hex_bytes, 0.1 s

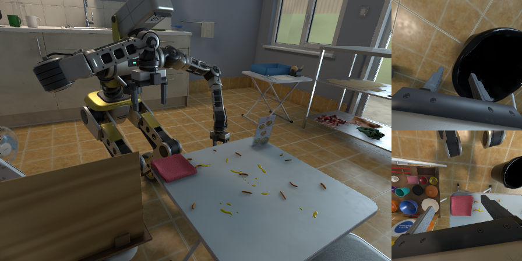R -150 268 800, 0 100 0, 69 0 73, 110. L 170 680 1213, 9 99 -9, 71 -12 -70, 60. Base. Camera 1012, 2 41 91, 100 -4 0

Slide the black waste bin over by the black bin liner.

8008008008008008000007EB7E1857800800800A8D800800800
